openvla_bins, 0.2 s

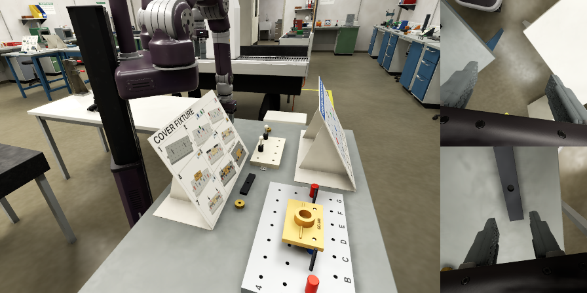R 26 -96 1107, 4 88 48, -92 -16 37, 44. L -101 -462 1200, 3 87 49, -35 -45 82, 94. Base. Camera 521, -4 -87 -49

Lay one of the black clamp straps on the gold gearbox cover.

127 144 138 130 130 128 119 128 128 128 128 128 128 255 128 128 128
